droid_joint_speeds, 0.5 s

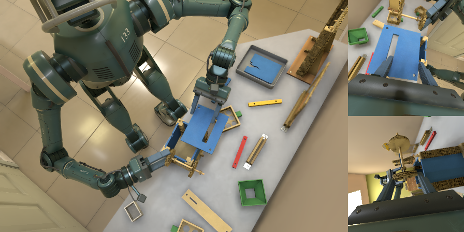R joints 25 37 -24 106 -70 55 27, 463 -71 197, 19 97 -13, 7 -14 -99, 61. L joints 57 58 -49 123 -92 64 -8, 432 116 208, 28 -65 -71, -91 -41 1, 67. Torso joints 334. Base. Camera 678 -85 1045, -34 14 -93, 62 78 -11

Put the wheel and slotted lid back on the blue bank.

[-0.01, 0.00, 0.00, 0.01, 0.00, -0.01, 0.00, 0.51, 0.09, 0.03, 0.08, -0.07, 0.15, 0.10, -0.06, 0.40, 0.000, 0.000, 0.000, 0.000]
